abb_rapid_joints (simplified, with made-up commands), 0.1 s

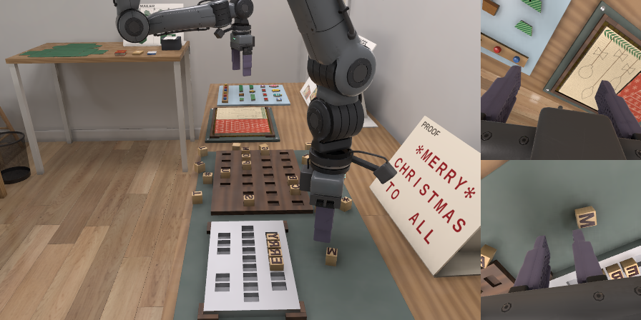R joints 42 81 -104 84 -28 -1 -49, 223 -592 52, 0 0 -100, -61 -79 0, 30. L joints -6 1 -2 107 3 -101 -1, 395 242 148, 0 0 -100, 0 -100 0, 94. Torso joints 695. Base. Camera -122 -1081 465, 32 84 -43, 93 -36 -1
T_ROB_R: MoveAbsJ [41.8,80.9,-104.2,83.7,-27.9,-1.2,-49.1], v10, fine, tool0;
T_ROB_R: g_MoveTo 30.1;
T_ROB_L: MoveAbsJ [-6.1,0.7,-1.7,107.2,2.9,-101.1,-1.0], v10, fine, tool0;
T_ROB_L: g_MoveTo 94.0;
Set_torso [695.1];
Set_base [0.0,0.0,0.0];

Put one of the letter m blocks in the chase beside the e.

T_ROB_R: MoveAbsJ [42.0,82.5,-103.9,83.1,-28.4,0.7,-51.3], v150, fine, tool0;
Set_base [0.0,-0.1,0.0];
